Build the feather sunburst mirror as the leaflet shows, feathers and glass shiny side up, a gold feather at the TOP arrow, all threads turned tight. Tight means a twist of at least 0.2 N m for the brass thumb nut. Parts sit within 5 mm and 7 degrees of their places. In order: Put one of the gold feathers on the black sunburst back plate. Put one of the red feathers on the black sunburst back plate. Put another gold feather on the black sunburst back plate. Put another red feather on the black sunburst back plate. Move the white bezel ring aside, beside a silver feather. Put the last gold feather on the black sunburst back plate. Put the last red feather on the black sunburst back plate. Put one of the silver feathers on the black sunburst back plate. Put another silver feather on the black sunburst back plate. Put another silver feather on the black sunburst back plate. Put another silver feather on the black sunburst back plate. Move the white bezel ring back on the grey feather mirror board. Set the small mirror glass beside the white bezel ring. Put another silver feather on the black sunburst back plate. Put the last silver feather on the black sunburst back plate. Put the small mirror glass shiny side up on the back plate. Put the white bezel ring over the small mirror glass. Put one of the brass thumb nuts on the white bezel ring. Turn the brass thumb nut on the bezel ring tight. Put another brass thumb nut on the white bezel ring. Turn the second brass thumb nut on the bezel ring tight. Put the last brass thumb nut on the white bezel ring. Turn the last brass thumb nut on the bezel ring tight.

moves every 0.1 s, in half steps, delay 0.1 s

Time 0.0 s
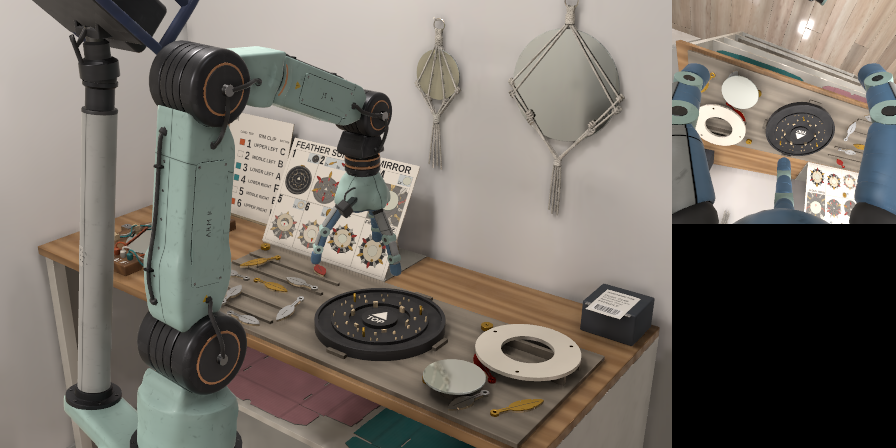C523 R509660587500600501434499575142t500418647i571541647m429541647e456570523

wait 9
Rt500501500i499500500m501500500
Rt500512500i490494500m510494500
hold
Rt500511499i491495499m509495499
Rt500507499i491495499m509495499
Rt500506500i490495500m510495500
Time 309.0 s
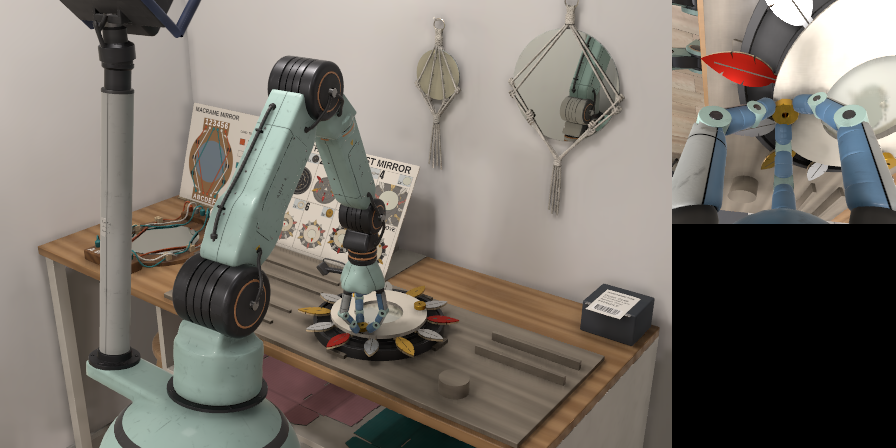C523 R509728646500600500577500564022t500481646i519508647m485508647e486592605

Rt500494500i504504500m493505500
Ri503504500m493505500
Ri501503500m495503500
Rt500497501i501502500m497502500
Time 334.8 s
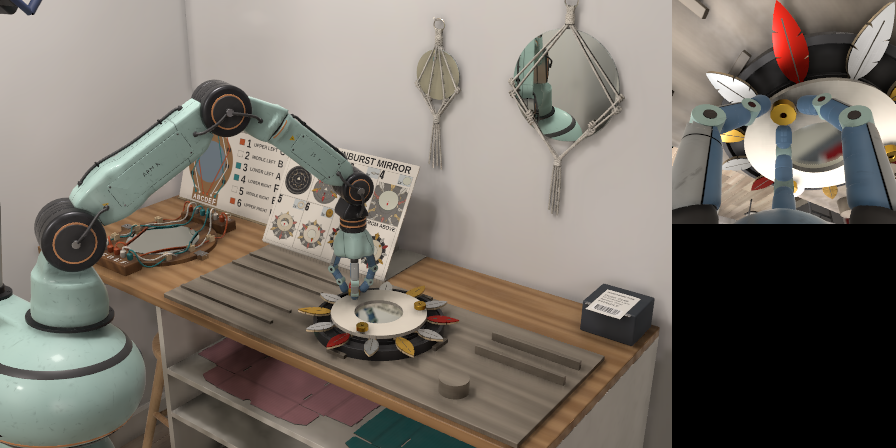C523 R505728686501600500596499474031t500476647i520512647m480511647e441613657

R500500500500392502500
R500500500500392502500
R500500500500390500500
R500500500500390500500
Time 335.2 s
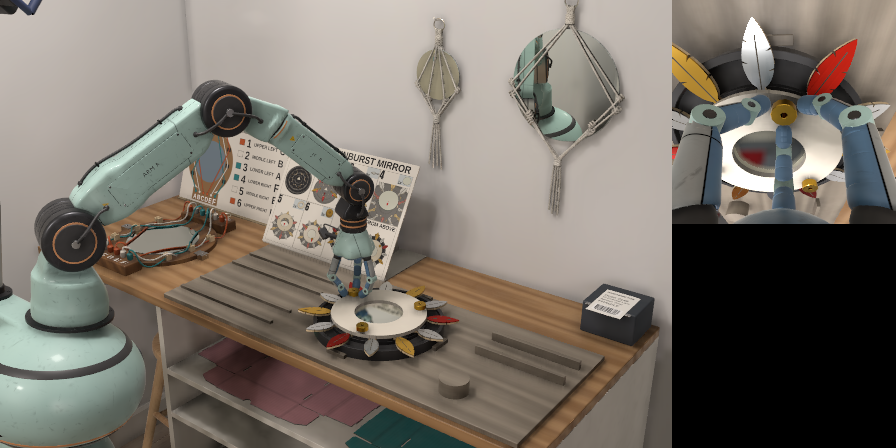C523 R505728686500600501584499554031t500476647i520512647m480511647e441613657

R500500500498390500500
R500500500498390500500
R500500500500392500500
R500500500500390500500
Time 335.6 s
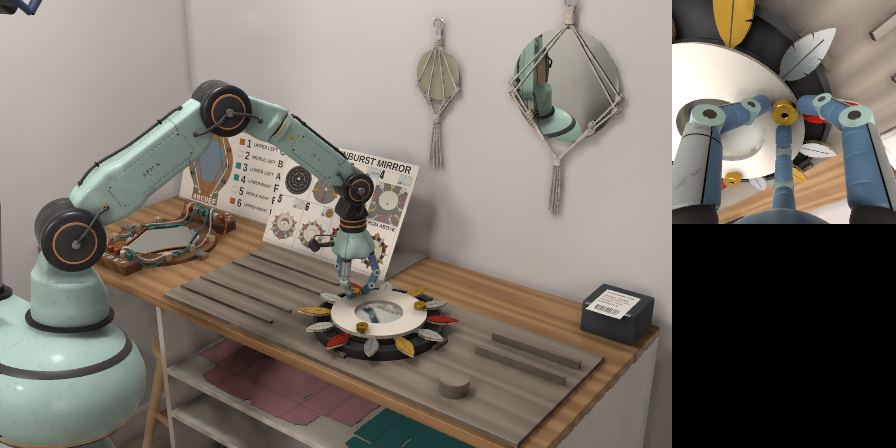C523 R505728686500600500517500599031t500476647i520512647m480511647e441613657

R500500500500390500500
R500500500498392500500
R500500500498390500500
R500500500500390500500
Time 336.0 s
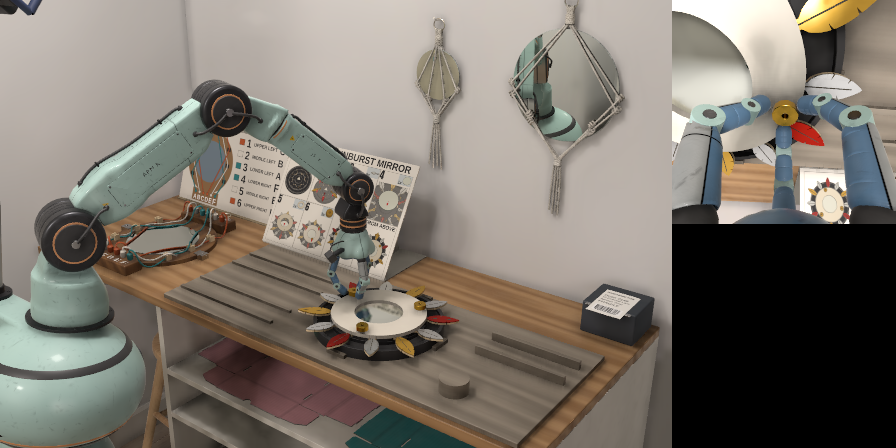C523 R505727686500600500438500578031t500476647i520512647m480511647e441613657

R500500500500392500500
R500500500500392500500
R500500500498390500500
R500500500498398500500
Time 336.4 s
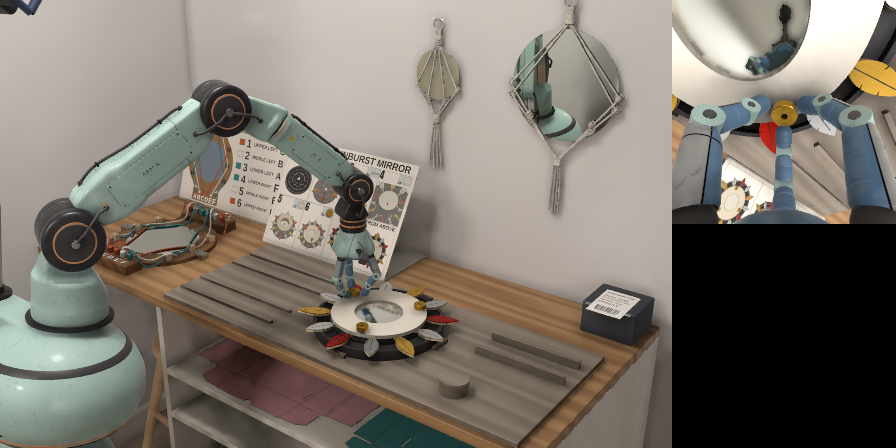C523 R505727686501600500400500507031t500476647i520512647m480511647e441613657

R500500500500436500500
R500500500
R500500500500498500500
hold
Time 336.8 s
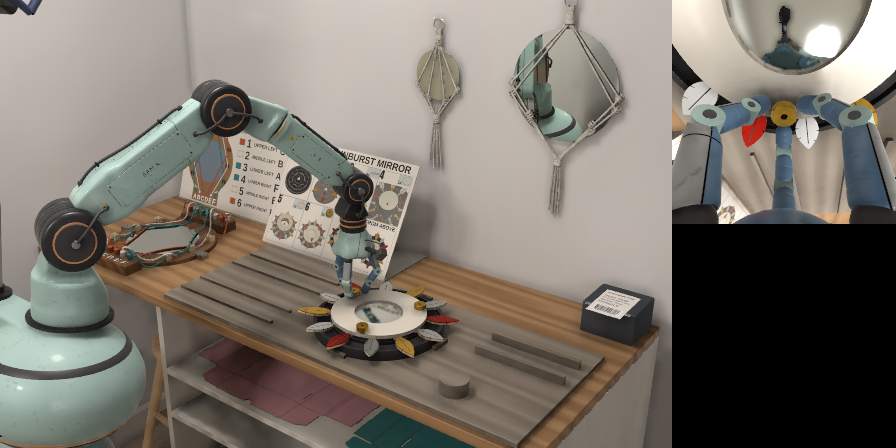C523 R505728686500600500402500479031t500476647i520512647m480511647e441613657

Rt500505500i496497500m505498500
R500500500500504500500
R500500500500508500500t500505500i496497500m505497500
R500500500500518500500t500505500m501499500
R500500500500532500500t500501500i498499499m503498499
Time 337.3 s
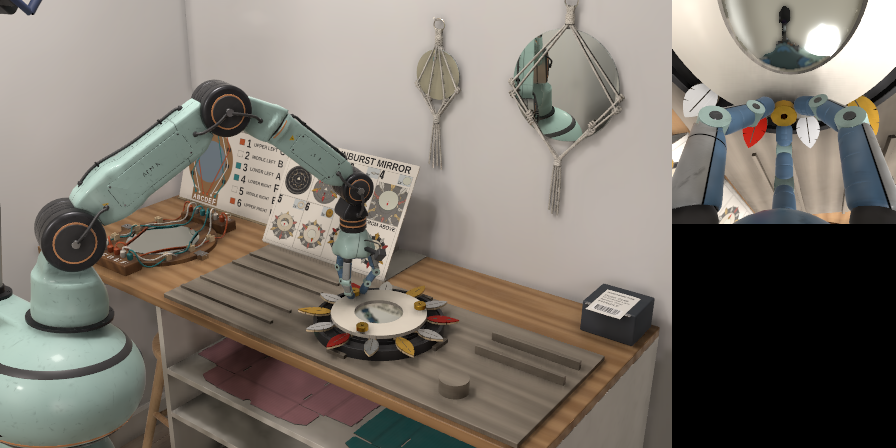C523 R505727686500600500401500486023t500481647i518510647m483510647e441613657

R500500500500562500500t500504498i493497497m507495497
R500500500500592500500t500508496i488494494m512492494
R500500500500604500500t500510495i486493493m514491492
R500500500502608500500m513491493
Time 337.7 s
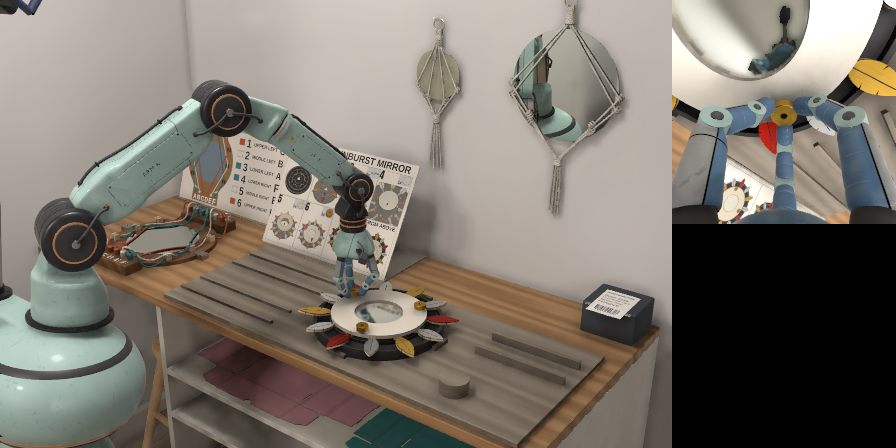C523 R505728686500600500411500546021t500482646i516509646m485510647e441614657

R502500500502608500500m512491493
R502500500500608500500i487494494
R500500500500608500500
R500498500500608500500
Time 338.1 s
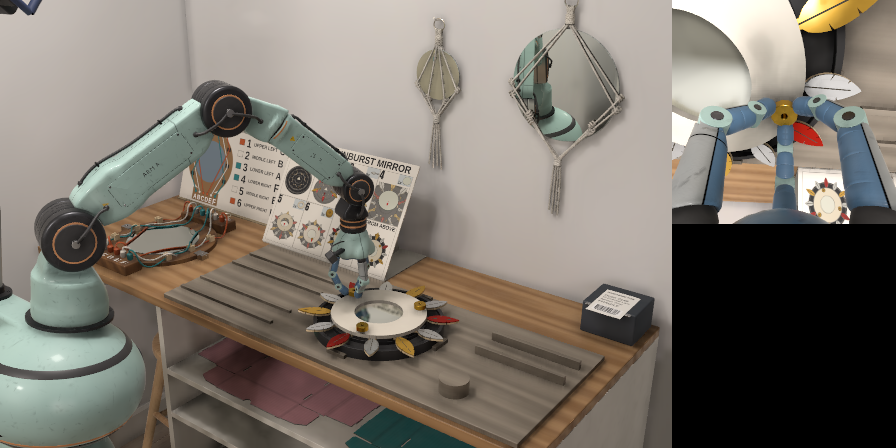C523 R505728686500600500474500596021t500482646i516509646m485510647e441614657

R500498500500608500500
R500500500500608500500
R500498500500606498500
R500498500500606498500m511490494
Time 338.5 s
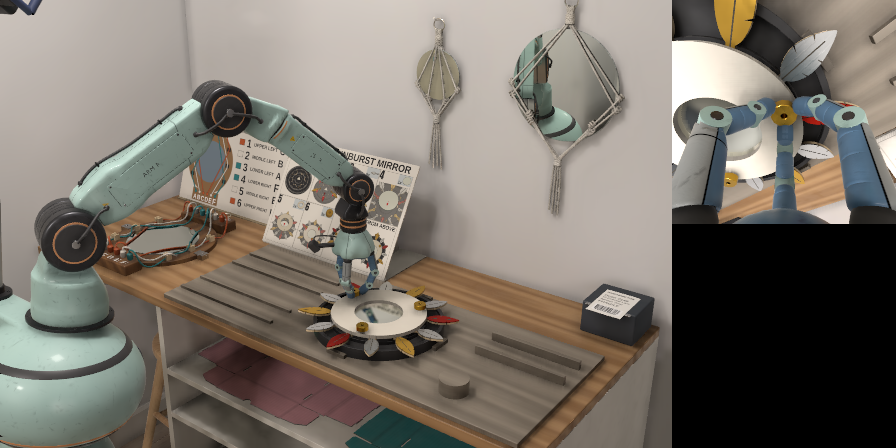C523 R505728686500600500553500585021t500482646i516509646m485510647e441614657

R500500500500608500500
R502498498502610500500
R502498498502606500500
R500500500500608500500
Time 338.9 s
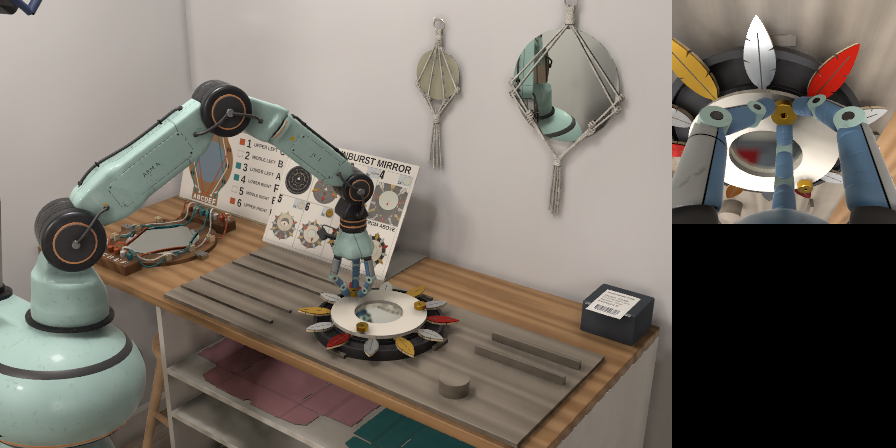C523 R505728686500600500598500520021t500482646i516509646m485510647e441614657

R500498500500608500500
R500498500500608500500
R500500498500608498500
R500498500500608498500
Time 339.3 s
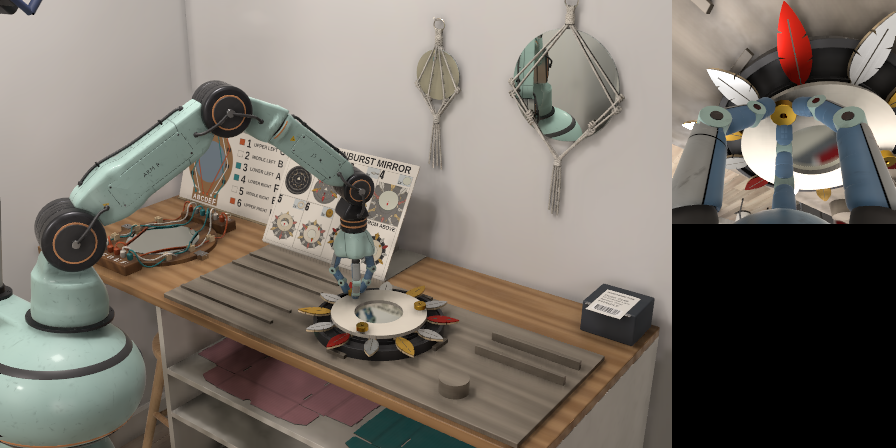C523 R505728686500600500581500442021t500481646i516509646m484509647e441614657

R500498500500608500500
R500498500502608500500
R500498500502608498500
R500498500500606500500
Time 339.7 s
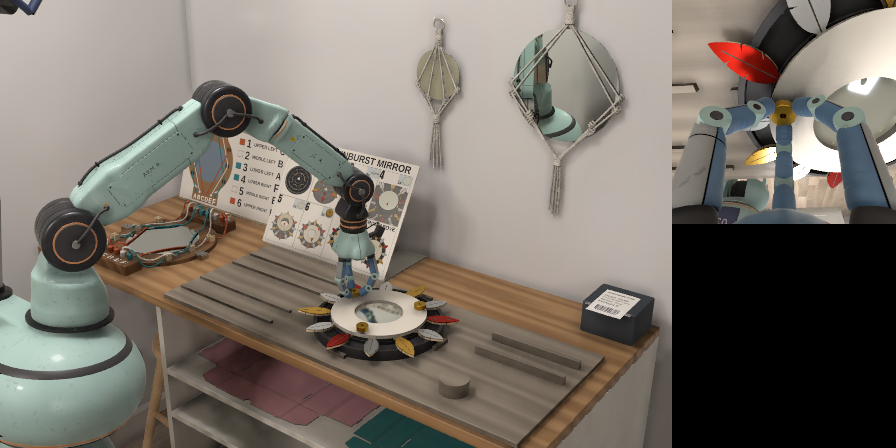C523 R505728686500600500512500401021t500481646i516509646m484509647e441613657

R500498500500606500500
R500498500500608500500
R500498500500610498500
R500498500500600498500
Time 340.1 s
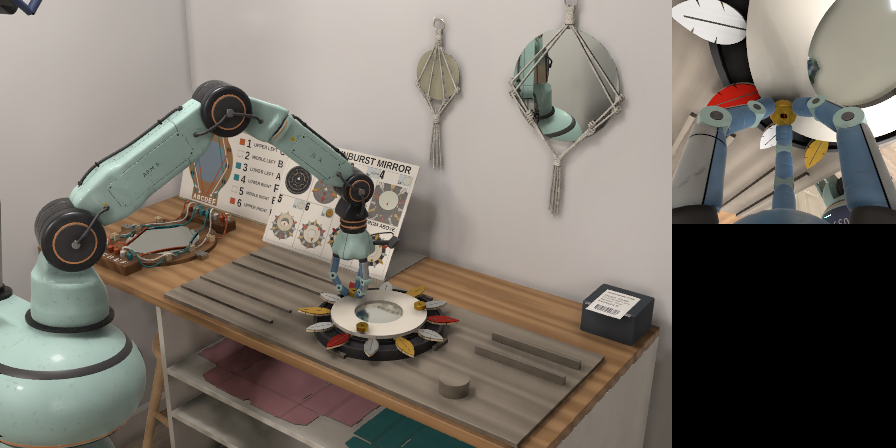C523 R505728686500600500436500424021t500482646i516509646m484509647e441614657

R500498500500562500500
Rm511490493
hold
hold
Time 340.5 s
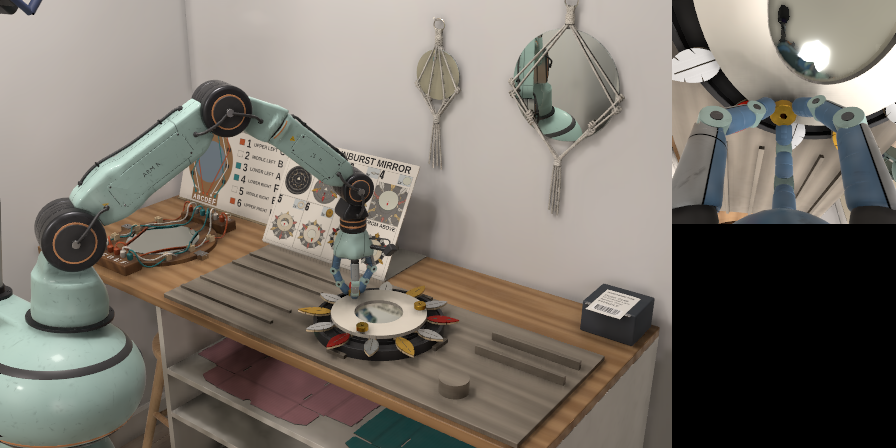C523 R505728686500600500417500444021t500482646i516509646m484509647e441614657

R502500502500494500500t500505498i494497498m506495497
R502500502500482500500t500501500i500499500m501500500
R502500502500446500500t500498500i502501500m499501500
R500502502500410500500t500495500i504501500m497502500
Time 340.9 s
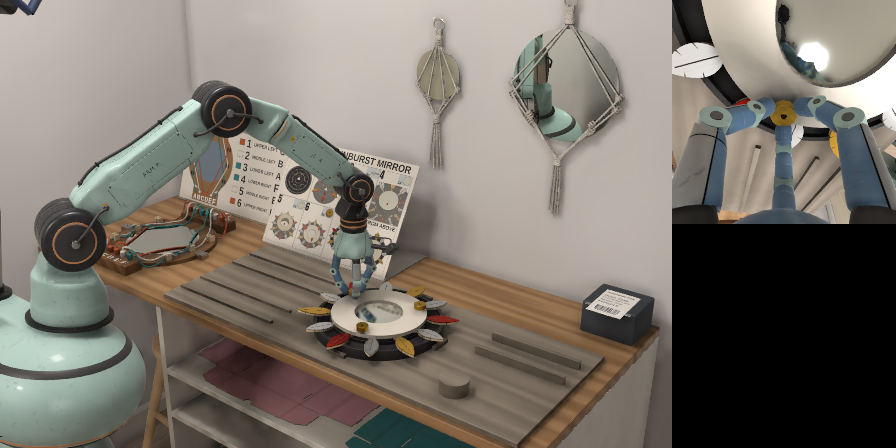C523 R506728686500600500430500429023t500481647i517511647m482510648e441614657

R500502500500394500500i503501499
R500500498500392500500t500498500
R500500500500390500500
R500500500500390500500m499501499
